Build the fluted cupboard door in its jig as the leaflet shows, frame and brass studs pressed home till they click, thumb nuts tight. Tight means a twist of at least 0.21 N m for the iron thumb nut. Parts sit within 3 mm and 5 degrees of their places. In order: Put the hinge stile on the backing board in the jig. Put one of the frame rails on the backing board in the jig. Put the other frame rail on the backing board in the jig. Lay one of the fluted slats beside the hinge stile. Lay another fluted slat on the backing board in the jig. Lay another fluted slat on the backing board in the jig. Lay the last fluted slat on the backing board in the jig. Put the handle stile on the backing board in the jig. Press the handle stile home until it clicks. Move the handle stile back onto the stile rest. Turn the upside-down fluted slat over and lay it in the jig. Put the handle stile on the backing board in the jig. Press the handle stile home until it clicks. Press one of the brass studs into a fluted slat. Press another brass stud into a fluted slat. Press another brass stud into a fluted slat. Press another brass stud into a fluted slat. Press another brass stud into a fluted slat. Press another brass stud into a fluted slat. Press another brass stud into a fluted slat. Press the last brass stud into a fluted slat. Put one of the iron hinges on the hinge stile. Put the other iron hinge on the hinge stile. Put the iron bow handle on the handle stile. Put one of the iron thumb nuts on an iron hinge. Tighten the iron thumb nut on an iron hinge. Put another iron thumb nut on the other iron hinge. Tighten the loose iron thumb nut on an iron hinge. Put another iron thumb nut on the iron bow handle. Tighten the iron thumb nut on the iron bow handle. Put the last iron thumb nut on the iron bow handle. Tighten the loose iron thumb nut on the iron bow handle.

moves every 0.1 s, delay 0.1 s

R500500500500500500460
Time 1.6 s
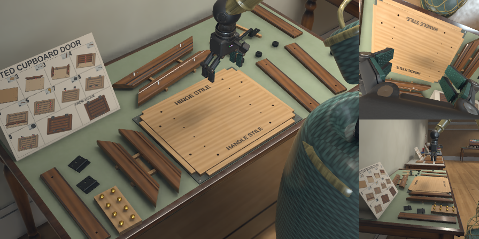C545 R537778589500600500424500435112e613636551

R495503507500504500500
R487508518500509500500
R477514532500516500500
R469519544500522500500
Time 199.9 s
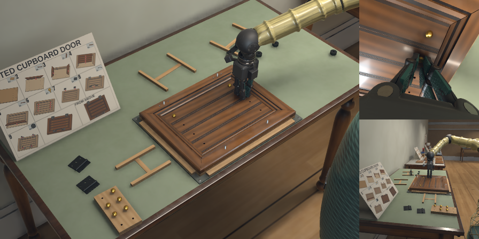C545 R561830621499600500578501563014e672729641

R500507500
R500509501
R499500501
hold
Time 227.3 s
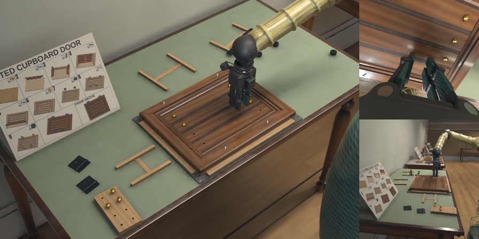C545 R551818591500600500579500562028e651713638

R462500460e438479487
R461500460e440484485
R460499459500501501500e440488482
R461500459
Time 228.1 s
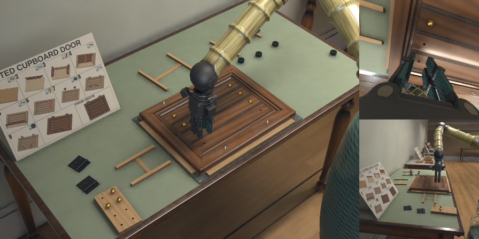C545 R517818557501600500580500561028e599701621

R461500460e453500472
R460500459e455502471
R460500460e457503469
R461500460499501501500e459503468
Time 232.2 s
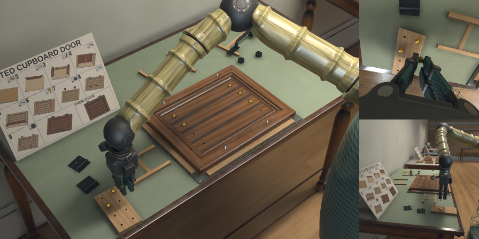C545 R464816505499600500581501558014e549707578

R534497541500499500500e531491540
R535500542500499499500e532493539
R534500542500499499500e532494536
R534500542500499499500e534494535
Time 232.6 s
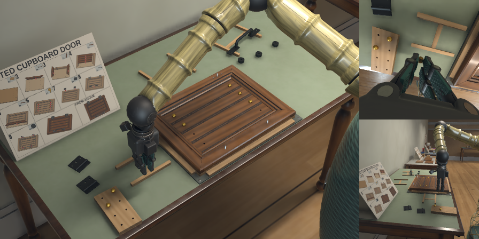C545 R479815523499600500581501559014e563703595

R534500541500498499500e535495533
R534500541e537496532
R535500541e538498531
R534500541501499499500e540499531
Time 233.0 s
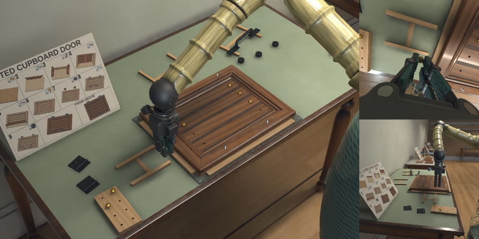C545 R494815541499600499579501561014e580702610

R534500541e541501529
R533502540500499499500e542502527
R531504537e539504524
R527506533500499499500e535504521
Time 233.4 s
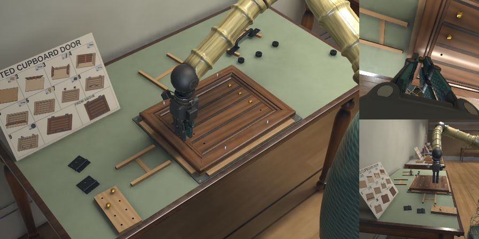C545 R509815559499600499579501562014e599703622

R519508523e523506514
R512510513
R505509505
R501506501
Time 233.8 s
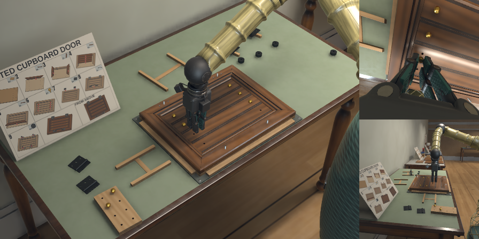C545 R517819567500600499578501562014e605705626

R500504500
R499504500
hold
R500501499
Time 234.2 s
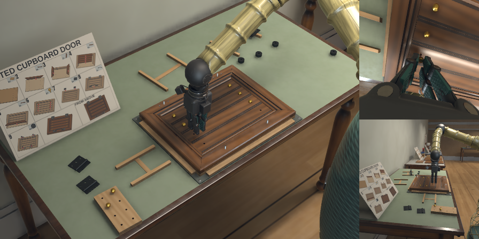C545 R517821568500600499578500562014e605706626

hold
hold
R500500500
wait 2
R500502500
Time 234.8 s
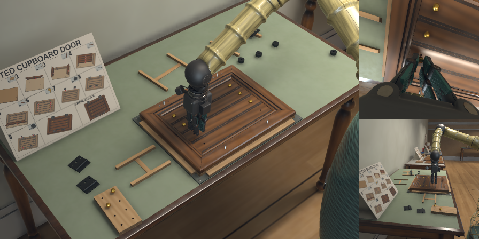C545 R517822568500600499578500562014e605706626

R500504501
R500505501
R500506500
R501506499
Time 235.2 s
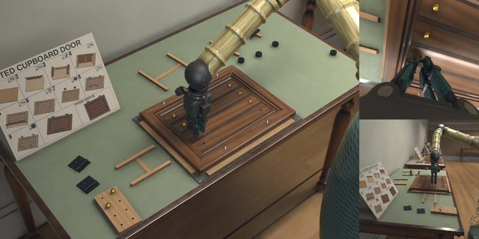C545 R517823568500600499578500562014e604707626

R501505499
R500505500
R500505500
R500505500
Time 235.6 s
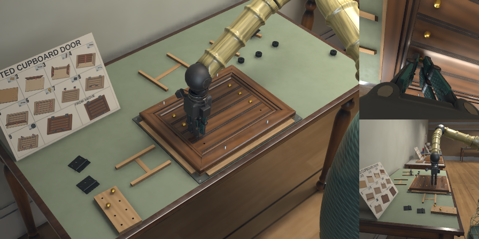C545 R517826568500600499578500562014e603707626

R500504499e499504501
R500504499e498506501
R500505500
R500506500
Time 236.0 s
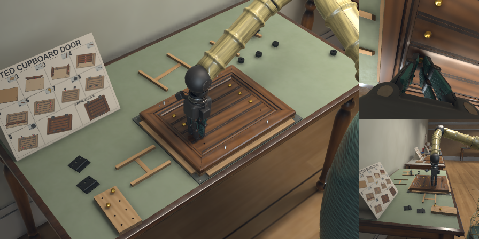C545 R517828568500600499578500562014e602709626

R500505500
R500505500501500500500
R500506500
R500507500
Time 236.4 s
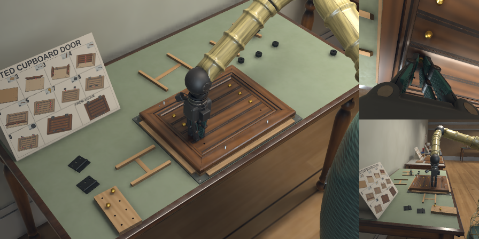C545 R517829568500600500578500562014e601709626

R500509500
R499500501500500500500
hold
hold
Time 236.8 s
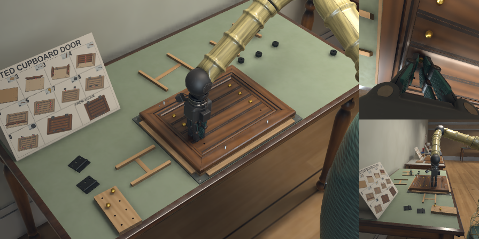C545 R517830568500600500578500563014e601709626

hold
hold
hold
R500500500500500500500
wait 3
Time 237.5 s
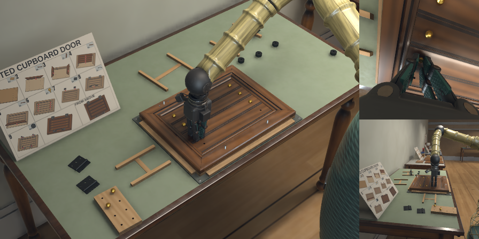C545 R517830568500600500578500563014e601709626

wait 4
R500500500500500500510
hold
hold
hold
R500499499
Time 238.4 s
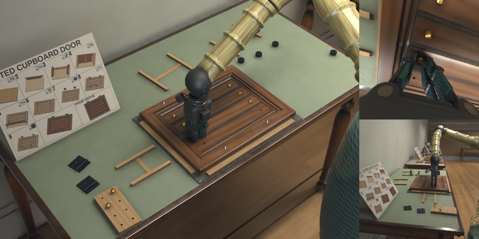C545 R517830568500600500578500563024e602709626

R500491499
R499481499500501500504
R488475488500507500500
R474474473500516500500e476485482
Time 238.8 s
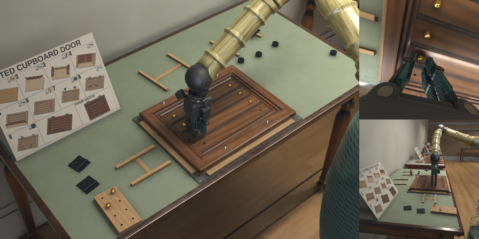C545 R515823566499600499581501559028e601705624

R464482461500523499500e460487472
R459492456500527500500e452490466
R458498454500528500500e449493462
R457499453500528500500e450495459
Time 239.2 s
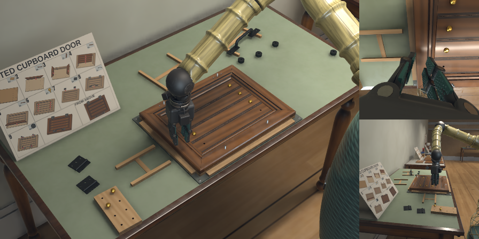C545 R498818548500600500597500524028e582700610

R456500453500529501500e453497457
R457500454500529501500e457499457
R458499454500528501500e459501456
R457499454500528501500e461502453
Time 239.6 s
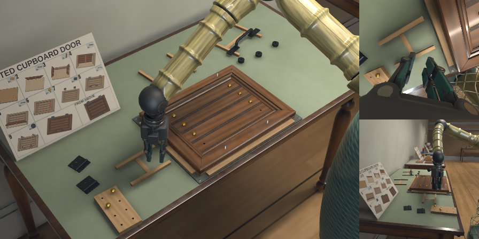C545 R479818528500600500598500481028e561700591

R457500454500528501500e464503452
R458501454500528501500e466505451
R458500455500528501500e468507450
R459501457500527501500e471511451
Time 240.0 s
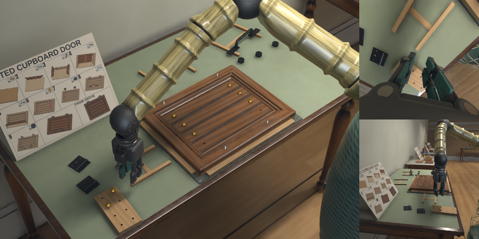C545 R460818508501600500581500442028e546703569

R464503462500523501500
R470504469500519501500
R479506479500514501500
R488509488500509501500
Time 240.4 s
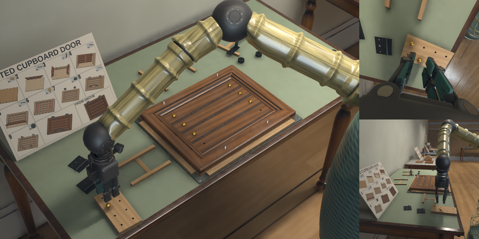C545 R447820494501600500561499421028e537708552

R494509495
R497508499
R500506500
R501504500
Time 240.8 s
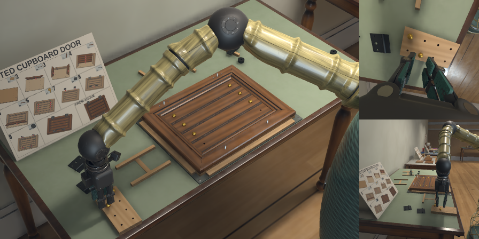C545 R445824493500600500558500418028e535710550

hold
hold
R500510500
R500519500e497513502
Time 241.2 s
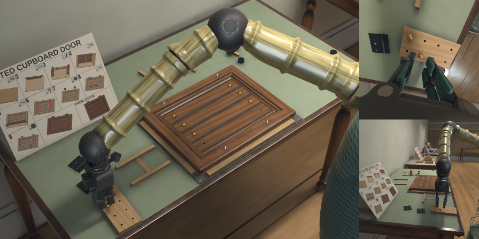C545 R445825493500600500558500419028e535711549

R500520500
R500512500
R501505499
hold
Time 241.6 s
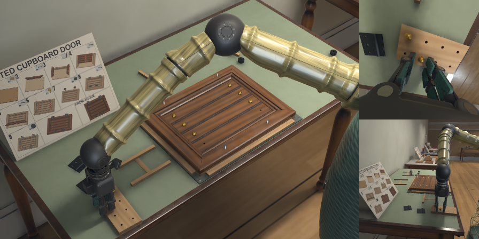C545 R445831493500600500558500419028e533715549

hold
R500500501500500501479
R500500500
hold
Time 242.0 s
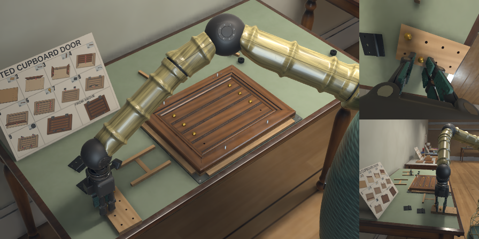C545 R445831493499600500558500419014e533715550

hold
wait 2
R500498500
R500494500
R500485500
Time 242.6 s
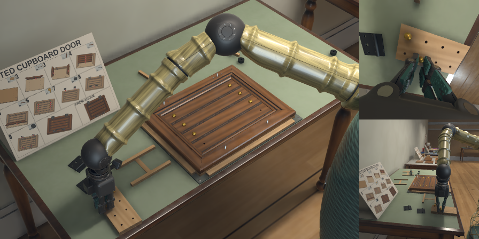C545 R445831493499600500558500419014e534714550

R500476500
R508470506
R521470517e517474524
R532475528499500499500
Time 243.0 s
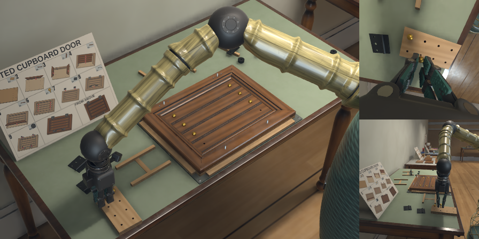C545 R448821494499600500558501419014e539704554

R538485534
R541494535500499499500e527477536
R543498535e527481536
R543500536e528483535
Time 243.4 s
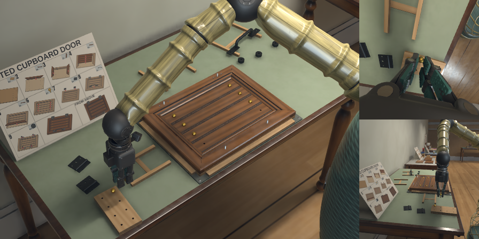C545 R464815508498600500559501419014e551694570

R543500537e529484534
R542500536e530486533
R542500535500499499500
R543501536
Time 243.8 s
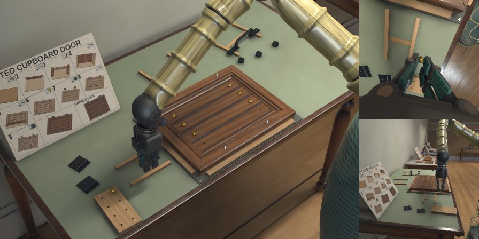C545 R483815524499600500559500419014e564687584

R543500536e534489530
R543500536e536492531
R542500535e537493530
R542500535500499499500e538493528
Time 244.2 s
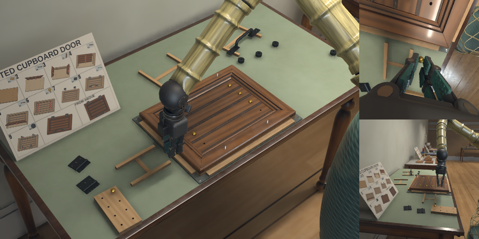C545 R502815540499600499560500420014e580682598

R542500535e539494527
R542500536e542496527
R542500536e544497526
R543500536501499499500e546499526
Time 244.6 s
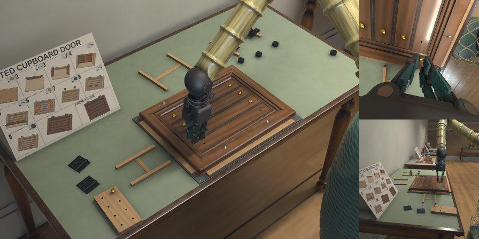C545 R520815555499600499560500420014e599680609

R542499536e548500525
R541500535e550502523
R542500536e553505522
R543500536e556506521
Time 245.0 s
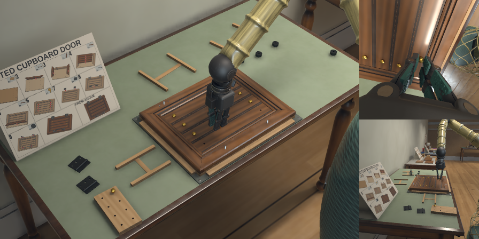C545 R539815570499600499561500421014e622682620

R543500536500499499500e558508519
R542500536e560511517
R542500536e562515515
R540502535e560517512
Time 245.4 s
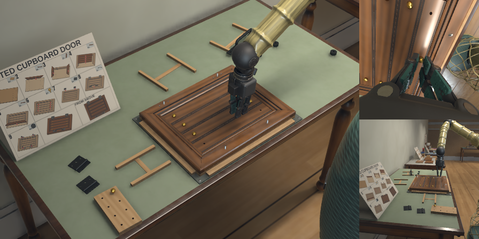C545 R558815586499600499562500422014e650687628

R537505531501499499500e553517508
R530508525e540515505
R519510517e522510503
R510510509e507505502
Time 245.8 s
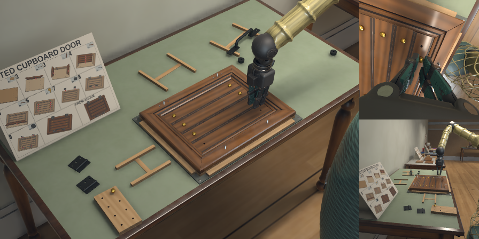C545 R572818598499600499563500422014e668695631

R503508504e498501501
R501505501e497501501
R500503500e498502501
R500503500
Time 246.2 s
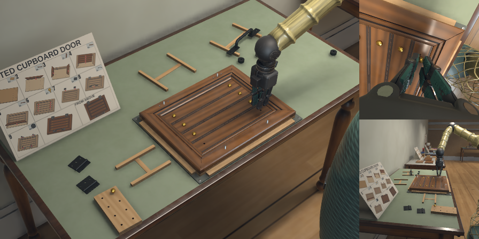C545 R574821599500600499563500422014e668696631

hold
hold
R500500499
hold
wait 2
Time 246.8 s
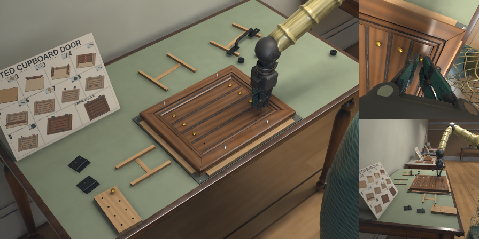C545 R574822599500600499563500422014e668696631

R499501500
R499503500501500500500
R499504500
R499504500
R500505499
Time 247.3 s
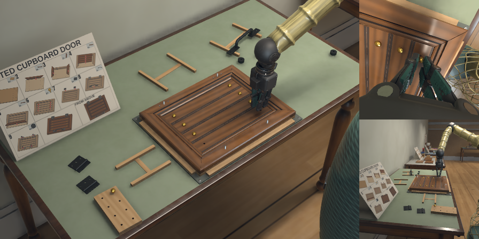C545 R574824600500600500563500422014e666696632

R500506499
R500505499
R500504500
R500505500
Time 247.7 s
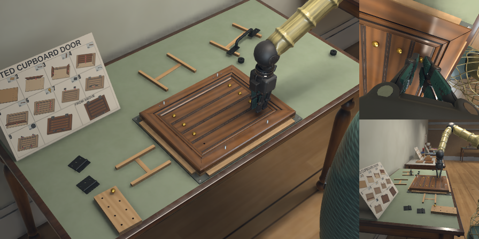C545 R574826599500600500563500422014e664696632

R500505499e500506503
R500505499e501506503
R500505499e499503502
R500505499e498501501
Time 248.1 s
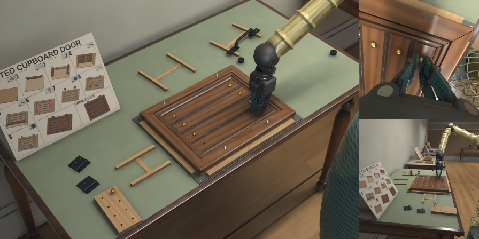C545 R574829600500600500563500422014e663699633

R500504499e498501501
R499504500500500501500e498502501
R499505500e498502501
R499507500e497503501
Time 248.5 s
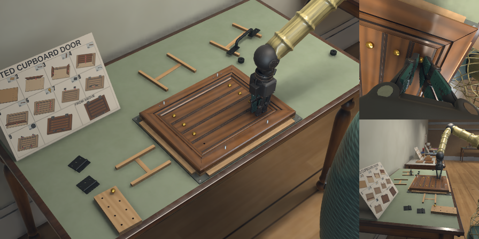C545 R574830599500600500562501422014e662698633

R499508500e497505502
R499499500
hold
hold
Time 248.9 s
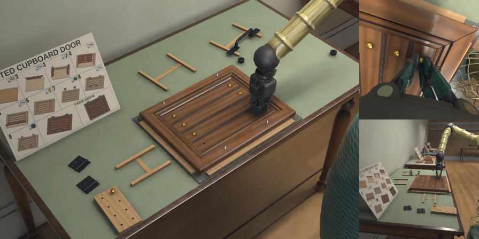C545 R574830599500600500562500422014e663699633

hold
hold
hold
R500500500
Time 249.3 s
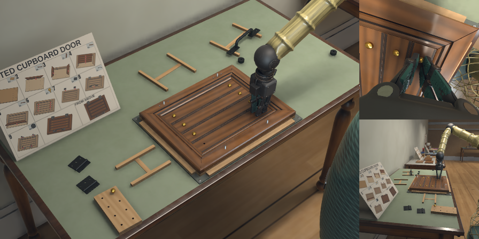C545 R574830599500600500562500422014e663699633

hold
hold
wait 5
R500500500500500500510
hold
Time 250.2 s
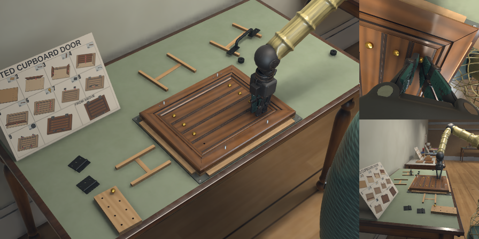C545 R574830599499600500562500422014e663699633

hold
hold
R500497499
R498486498
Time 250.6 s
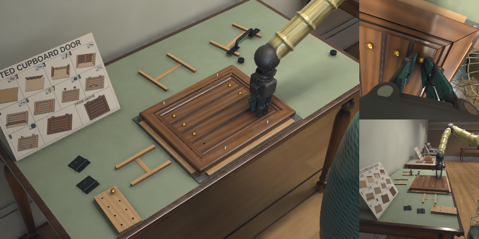C545 R574830600499600500562500422024e663699633

R493476495500502500504e501488494
R480473486500507500500e484484493
R466478476500512500500e460478491
R458487471500515499500e443477488
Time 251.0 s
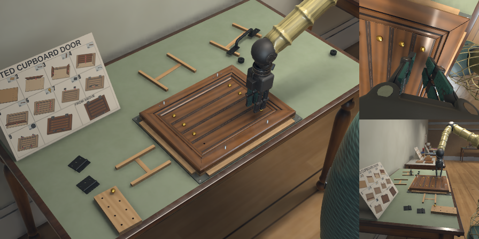C545 R566820594499600500554501416028e656691630

R456495469500516500500e438481486
R457498468500517501500e438485484
R456499467499517501500e439488482
R456500468499517500500e442491480
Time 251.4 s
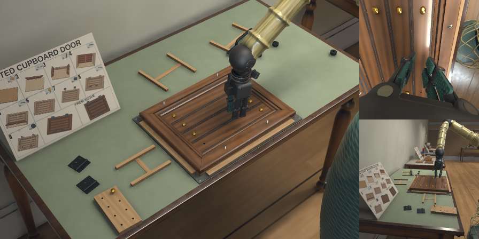C545 R547818580500600501532501405028e628683623

R456500468499517501500e446493478
R455500468500516501500e448494476
R455500468500516501500e449496474
R456500468499517501500e453497473
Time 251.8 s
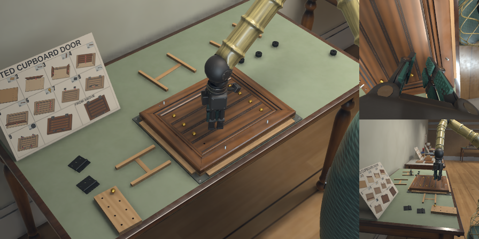C545 R527818567500600501508501400028e604680612

R455500468499517501500e455498472
R456500468500517501500e457500471
R456500468500517501500
R456499469499517501500
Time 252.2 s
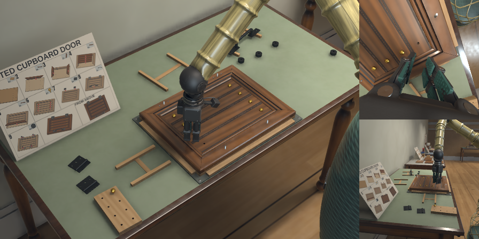C545 R508818553500600501482501402028e584680599

R455499469499517501500e462504468
R456500469500516501500e464507469
R456500468500516501500e465508468
R456500468500517501500e466508466
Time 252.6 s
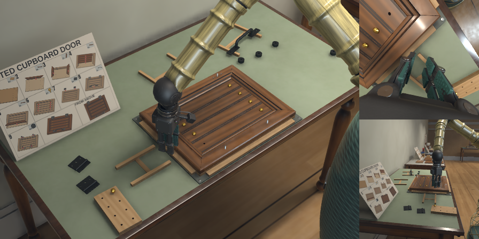C545 R489818539500600500458500409028e568682585

R455500468500517501500e468509465
R457500469500516501500e470512466
R457500469500516501500e471513465
R456500469500517501500e472514464
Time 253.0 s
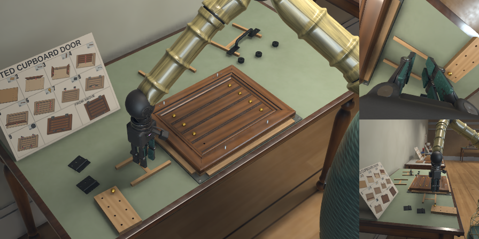C545 R469818526500600500437500423028e554687570

R457501469500516501500e473516464
R461503472500514501500e476517467
R466505477500513501500e479517471
R477508484500509501500
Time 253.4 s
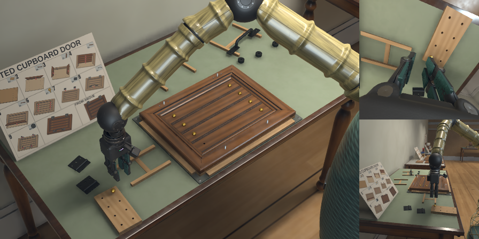C545 R452819513500600500421500439028e543695555

R487509491500505501500
R495509497
R499507500
R500505501
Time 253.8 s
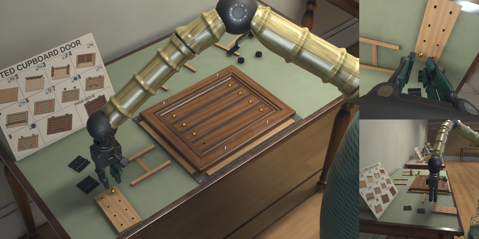C545 R449823511500600500418500442028e540699552

R500503500
hold
hold
R500502500
